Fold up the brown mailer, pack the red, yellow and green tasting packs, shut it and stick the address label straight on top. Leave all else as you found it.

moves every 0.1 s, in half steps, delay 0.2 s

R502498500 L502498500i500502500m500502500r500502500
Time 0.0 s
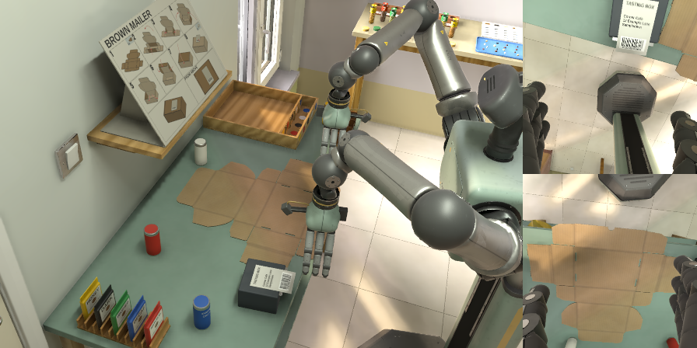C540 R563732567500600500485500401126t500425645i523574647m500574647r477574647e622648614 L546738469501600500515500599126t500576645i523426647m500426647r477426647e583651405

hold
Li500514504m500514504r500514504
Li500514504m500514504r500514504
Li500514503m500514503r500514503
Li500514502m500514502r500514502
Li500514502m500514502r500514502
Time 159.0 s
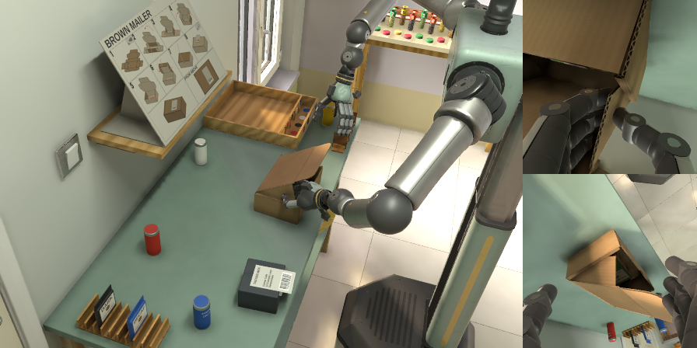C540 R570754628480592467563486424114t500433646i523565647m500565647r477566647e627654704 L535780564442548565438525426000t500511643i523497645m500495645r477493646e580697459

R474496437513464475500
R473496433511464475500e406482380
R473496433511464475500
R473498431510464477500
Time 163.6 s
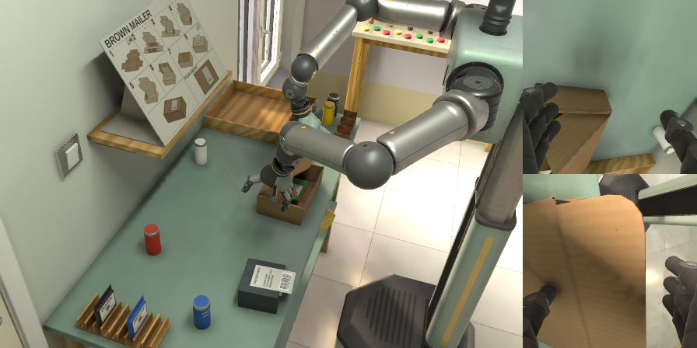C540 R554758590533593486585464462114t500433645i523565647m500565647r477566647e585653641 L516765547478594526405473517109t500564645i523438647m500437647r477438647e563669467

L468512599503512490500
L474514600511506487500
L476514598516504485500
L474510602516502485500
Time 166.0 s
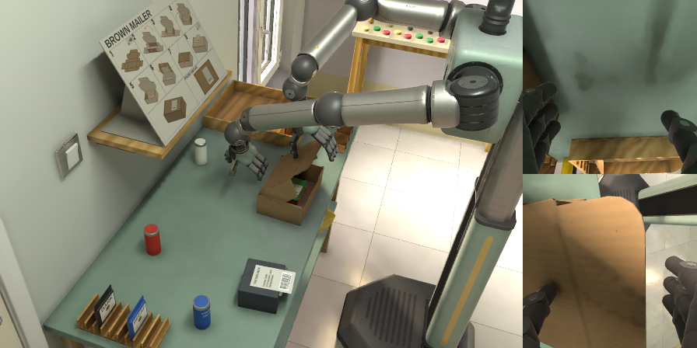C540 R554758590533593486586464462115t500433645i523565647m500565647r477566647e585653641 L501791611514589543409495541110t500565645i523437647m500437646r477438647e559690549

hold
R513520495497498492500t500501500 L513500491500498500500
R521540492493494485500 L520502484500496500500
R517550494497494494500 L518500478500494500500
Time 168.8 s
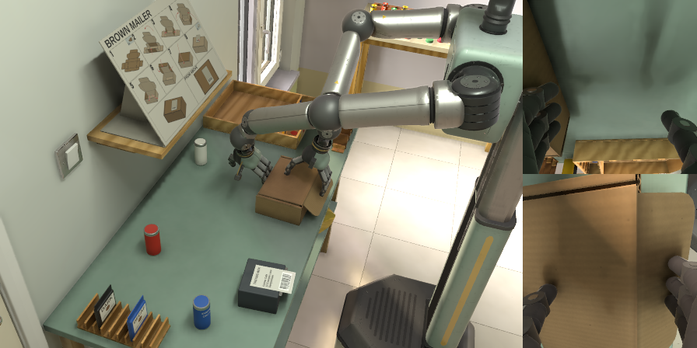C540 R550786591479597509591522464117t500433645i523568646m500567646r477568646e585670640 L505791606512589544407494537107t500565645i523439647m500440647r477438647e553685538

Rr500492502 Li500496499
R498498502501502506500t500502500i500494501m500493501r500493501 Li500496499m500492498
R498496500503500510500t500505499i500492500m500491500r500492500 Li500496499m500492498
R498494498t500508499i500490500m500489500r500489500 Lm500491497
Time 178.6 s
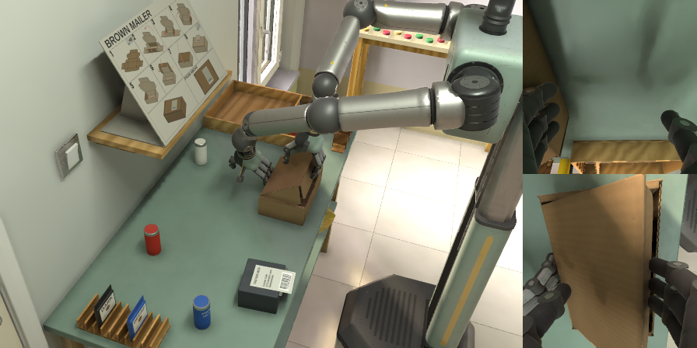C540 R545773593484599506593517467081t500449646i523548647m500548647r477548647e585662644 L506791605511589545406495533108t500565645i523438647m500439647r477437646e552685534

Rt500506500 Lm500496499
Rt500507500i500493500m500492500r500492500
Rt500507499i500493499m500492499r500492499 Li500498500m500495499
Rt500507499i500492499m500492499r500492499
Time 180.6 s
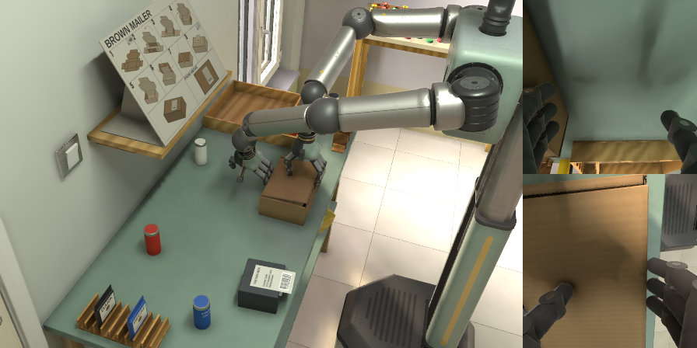C540 R549782592505600498594495467074t500453645i523545646m500545646r477545646e585669642 L506792605511589545406495534112t500565645i523436646m500435646r477437646e552685533

R477472510509500529500 Li500502500m500504501
R473494511508500525500m500504500
R477514510506500517500
R487528505503500508500t500498500
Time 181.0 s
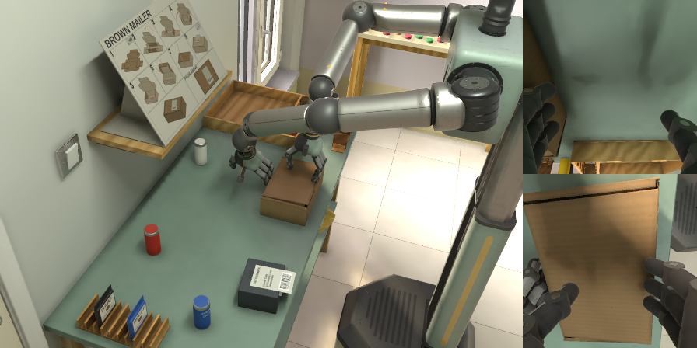C540 R546776593489599504594512467071t500456645i523545646m500544646r477544646e585664644 L506791605511589545406495533112t500565645i523437646m500435646r477437646e552685533

R496532502
R502522500
hold
hold
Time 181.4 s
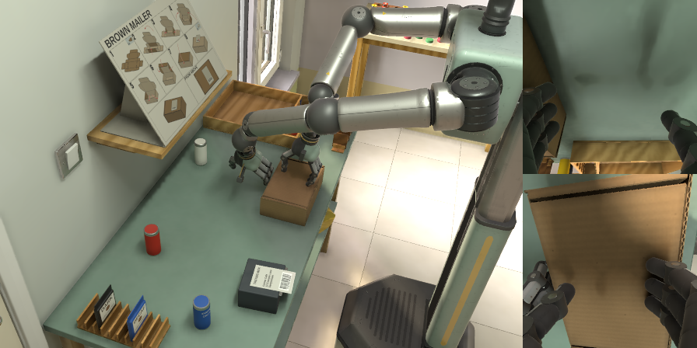C540 R543782594484599506593517467074t500453645i523546646m500545646r477545646e585667642 L506792605511589545406495533111t500565645i523437646m500436646r477437646e552685533

hold
R502466504t500502500i500498500m500498500r500498500 L498454500t500499500i500502500m500503500r500502500
R501432512t500505500i500495500m500495500r500495500e500448518 L494412495500498502500t500496500i500506500m500506500r500506500
R496432536 L505410470497496508500t500492500i500509500m500509500r500509500
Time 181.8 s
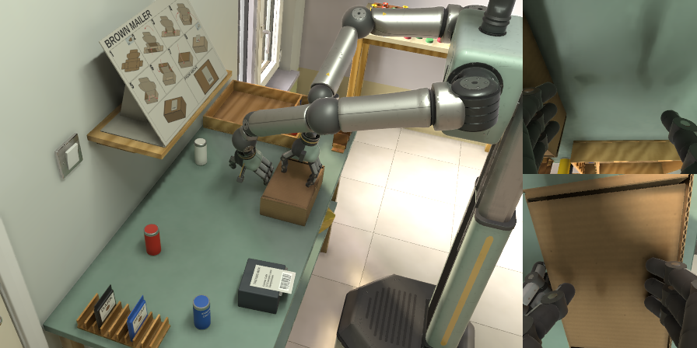C540 R543782594484599506593517467074t500453645i523546646m500545646r477545646e585668642 L506791605511589544406495533111t500565645i523437646m500436646r477437646e552685533

R494456562t500505500i500495500m500495500r500495500 L524436440497496514500t500490500i500511500m500511500r500511500
R488478579498500498500t500505500i500495500m500495500r500495500 L535466415496494518500t500491500i500511500m500511500r500511500
R485490587498500496500t500505500i500495500m500495500r500495500 L540486406496492520500t500493500i500511500m500511500r500511500
R485496589t500505500i500495500m500495500r500495500 L544498402496494522500t500493500i500511500m500511500r500511500
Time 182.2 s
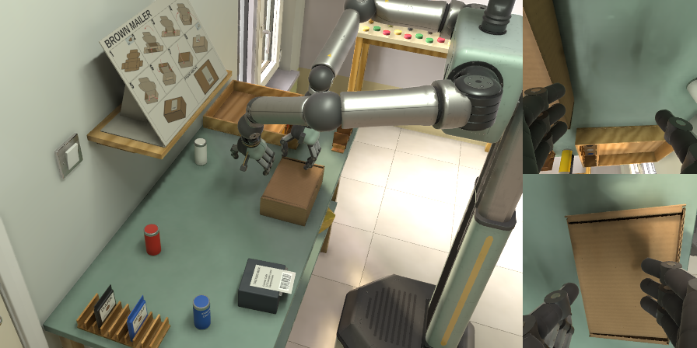C540 R542770604484598506593517467064t500458645i523540646m500540646r477540646e586658650 L507774596502590543406488531093t500557645i523447646m500447646r477447646e548671517

R485496585t500505500i500495500m500495500r500495500 L546498402496494522500t500493500i500512501m500512501r500511501
R485494587498500498500t500505500i500495500m500495500r500495500 L546496400498492522500t500492500i500512501m500512501r500512501
R488494581t500505500i500495500m500495500r500495500 L546498402496492522500t500491500i500512500m500512500r500512500
R493494552t500505500i500495500m500495500r500495500 L546498402496492522500t500490500i500512500m500512500r500512500
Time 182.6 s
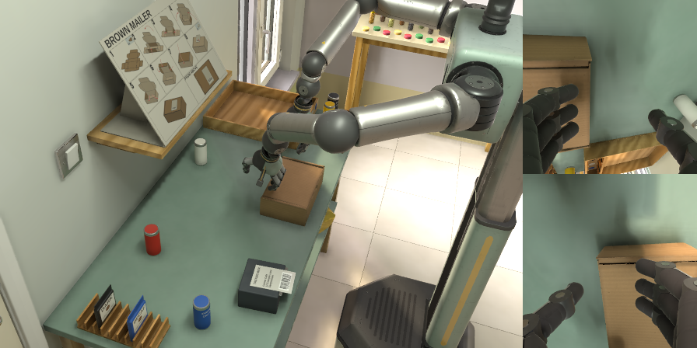C540 R538769623486599505593515467053t500463645i523535646m500534646r477534646e591656663 L515773574485590541407473526072t500550645i523461647m500460647r477460647e552667490

R500498516t500505500i500495500m500495500r500495500 L544498404496494522500t500490500i500511500m500511500r500511500
Rt500505500i500495500m500495500r500495500 L546498400496492522500t500490500i500505500m500505500r500505500e570516405
Rt500505500i500495500m500495500r500496500 L544498400496492522500t500489500i500504500m500505500r500504500
Rt500505500i500496500m500495500r500496500 L544500400496492522500t500488500
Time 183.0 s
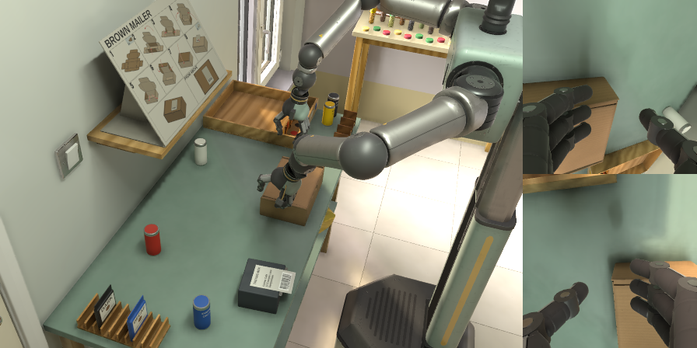C540 R537768632487599504593514467042t500468645i523529646m500528646r477528646e594655669 L524772552467587537412458521048t500540645i523474647m500474647r477474647e563666467

Rt500505500i500496500m500495500r500496500 L544500402498492522500t500498500m500501500e599514418
Rt500505500i500496500m500496500r500496500 L544498406498494524500t500494498i500504499m500504499r500504499
Rt500505500i500496500m500496500r500496500 L544498404496494524500t500498500i500500499m500501500r500501500
R502498502t500505500i500496500m500496500r500496500 L544498404496492524500t500495500
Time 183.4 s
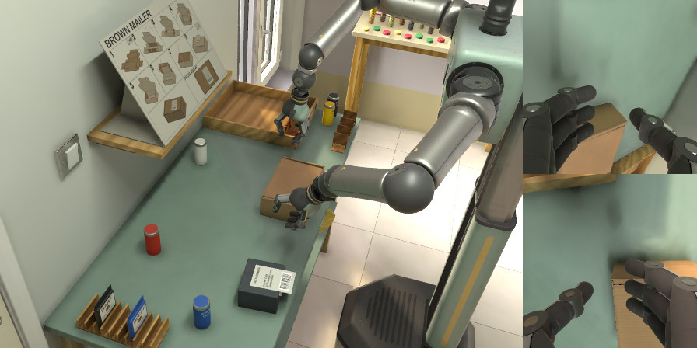C540 R537768632487599505593514467031t500474645i523524646m500522646r477524646e594656669 L533772530451581532418445517036t500531645i523477647m500477647r477477647e583670447

Rt500505500i500496500m500496500r500496500 L544498406498492524500t500496500i500499500m500499500r500499500
Rt500505500i500496500m500496500r500496500 L544498404498492524500t500494499i500503500m500502499r500503499
Rt500505500i500496500m500496500r500496500 L542498404496492524500t500499500i500500501m500499500r500499500e548480483
Rt500505500i500496500m500496500r500496500e500500496 L542498404496492524500t500499500r500499500e523480492
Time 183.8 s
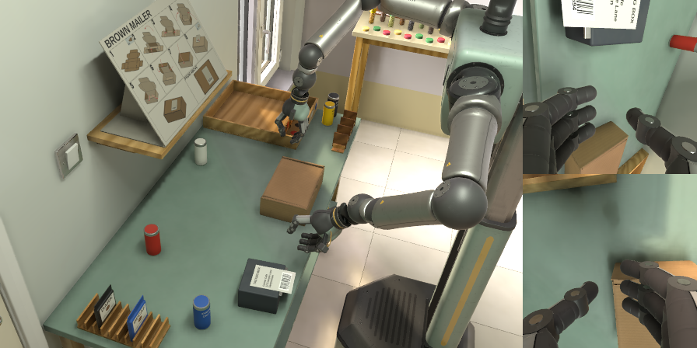C540 R537768632487599505593514467021t500479645i523519646m500518646r477519646e594656669 L542772508436572527428432514031t500526645i523477646m500478646r477478647e604668435

Rt500505500i500496500m500496500r500496500 L540500406496492524500e506490497
Rt500505500i500496500m500496500r500496500 L527520414496494522500i500499500
Rt500505500i500496500m500495500r500496500 L507542430498494520500
Rt500505500i500496500m500495500r500496500 L482566464499496514500e447572525
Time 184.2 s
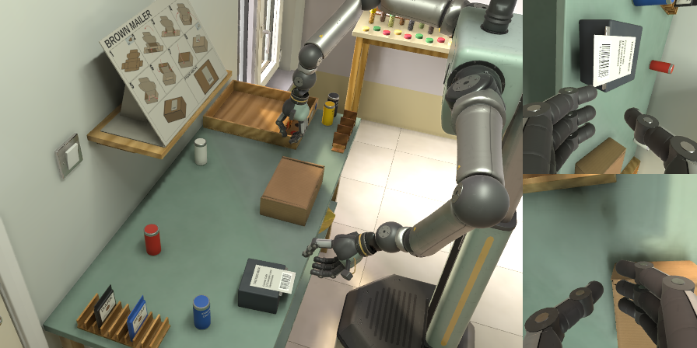C540 R537769632487599505593514467011t500485645i523515646m500513646r477515646e594655669 L549772487424562520439421513030t500525645i523478647m500477646r477477646e612664433

Rt500505500i500496500m500495500r500496500e497496492 L464576496e455580528
Rt500505500i500496500m500495500r500496500 L475552510
Rt500505500i500495500m500495500r500496500 L491514507
Ri500495500r500495500
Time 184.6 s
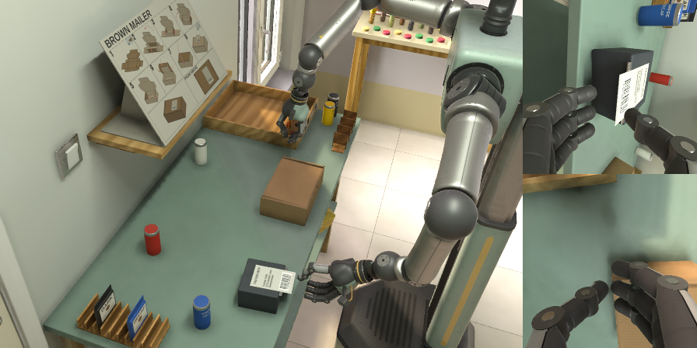C540 R536768632487599505593514467000t500490645i523510646m500508647r477510646e593655668 L545786480419556519446417512030t500525645i523477647m500477646r477477646e603677437

R506498501500500500500t500501499i500501500m500499499r500500501
Rt500504498i500499499m500496498r500499499
Rt500505498r500499499
Rm500496499 L498500500
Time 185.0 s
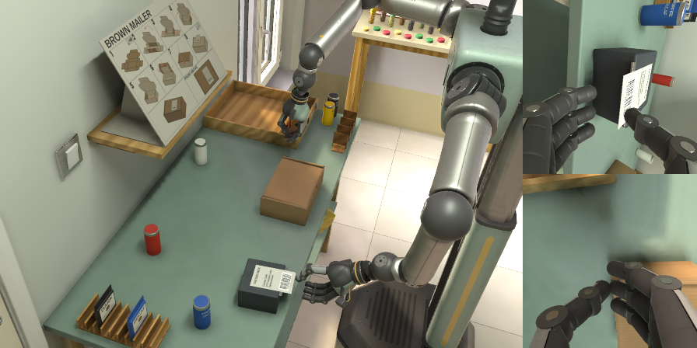C540 R537768632487599505593514467000t500492645i523507646m500507647r477507647e593655668 L545787480419556518445417512030t500525645i523477647m500477646r477477646e601679438

R500500502i500499500 L498498502
hold
hold
hold
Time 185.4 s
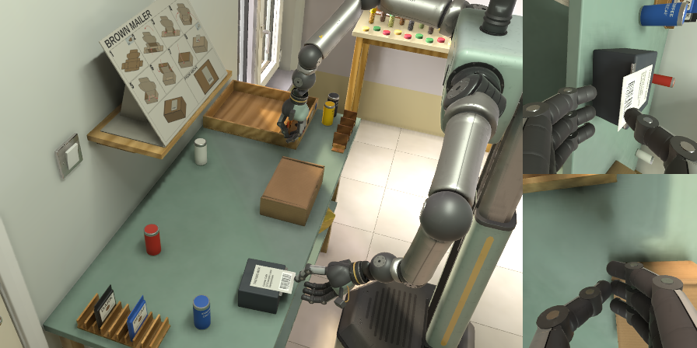C540 R536769632487599505593514467000t500493645i523506646m500507647r477506646e593655668 L544787480419556518445417512030t500525645i523477647m500477646r477477646e601679438

L481498504
L463498508500498500500
L461498510
Rt500503498 L473500507
L487500505
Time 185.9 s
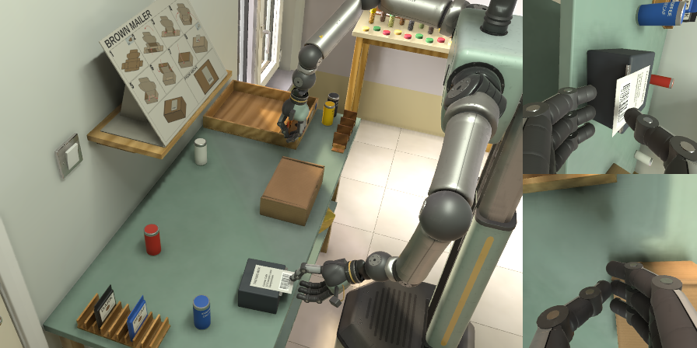C540 R536769632487599505593514467000t500493645i523506646m500507647r477506646e593655668 L540787481419556518446417512030t500525645i523477647m500477646r477477646e601679438

hold
Rt500503499 L504498500
Rm500496499
hold
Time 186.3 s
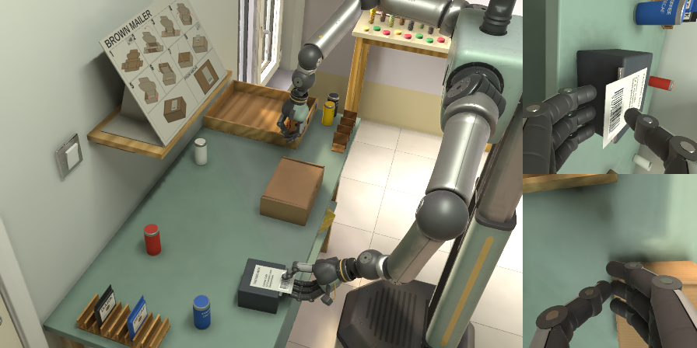C540 R536769632487599505593514467000t500493645i523506646m500507647r477506646e593655668 L536788482419556517445417512030t500525645i523477647m500477646r477477646e600680439

L502498502
hold
L504498502
hold
L504498502
hold
Rm500497498
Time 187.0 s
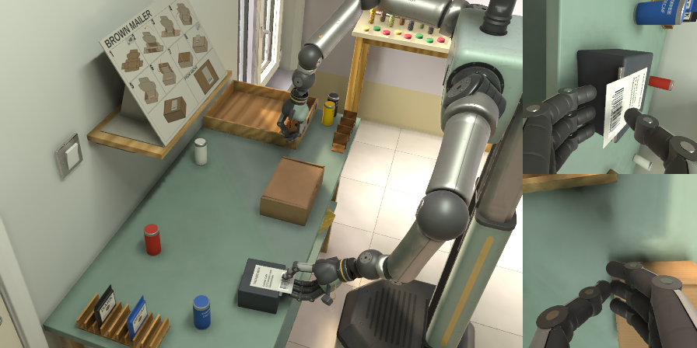C540 R536769632487599505593514467000t500493645i523506646m500507648r477506646e593655668 L536788482419556517445417512030t500525645i523477647m500477646r477477646e600680439

Rt500503498 Lt500489500i500508500m500507500r500507500
hold
Lt500488500m500507500r500507500
Rt500502499 Lt500488499m500508499
Lm500508499
Lm500509498
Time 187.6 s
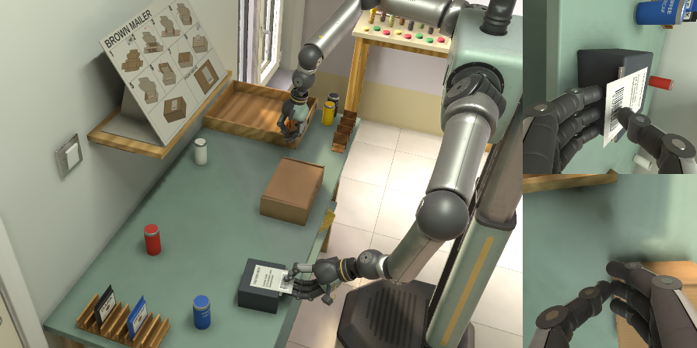C540 R536769632487599505593514467000t500493644i523506646m500507647r477506646e593655668 L536788482419556517445417512014t500515645i523484647m500483647r477483647e600680439

Lt500492497m500508498
Lt500490496
Lt500488495m500507498
Lt500487494m500509497
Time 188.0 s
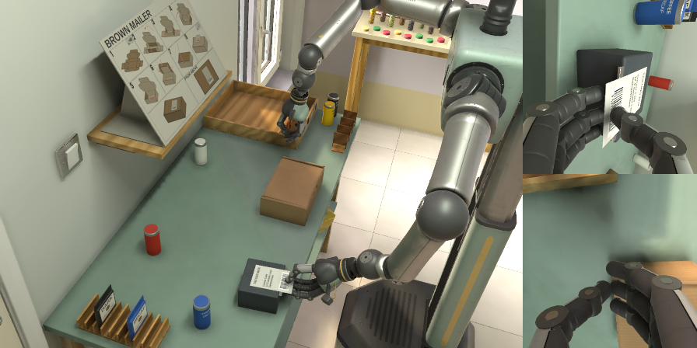C540 R536769632487599505593514467000t500493644i523506646m500507647r477506646e593655668 L536787482419556517445417512000t500508644i523485647m500492645r477485646e600680439

Lt500487494m500510497
Lt500488493m500511495
Lm500512494
L504492500
L506476501
L510450499
L519422496
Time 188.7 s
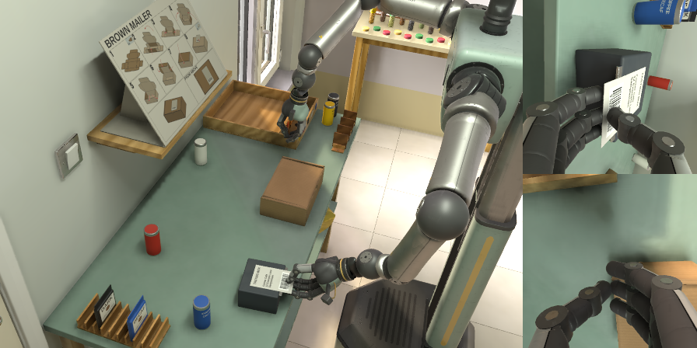C540 R536769632487599505593514467000t500493644i523506646m500507647r477506646e593655668 L536787482419556518445417512000t500506643i523485647m500492646r477485646e600679439

Rm500497499 L520402498t500503502m500507497
L522400504t500505503m500511496
L517414526500500498500t500506503m500512494
L514440560500502496500t500505503m500512494
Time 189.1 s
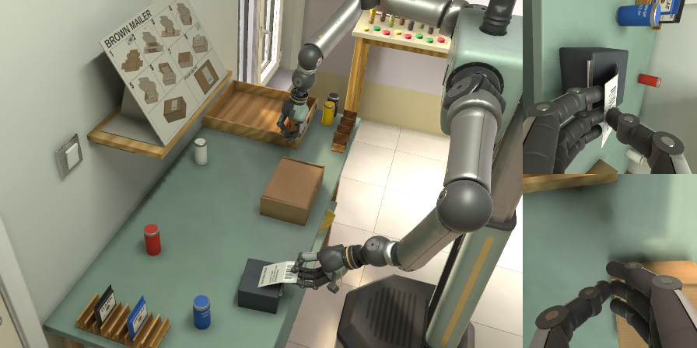C540 R536769632487599505593514467000t500493644i523506646m500507647r477506646e593655668 L538772482419556517445417512000t500505642i523485647m500492646r477485646e608667434

L507464585499504494500t500501501m500511494
L504482599499504494500t500496499
L504494601499504494500
L506498603499504492500
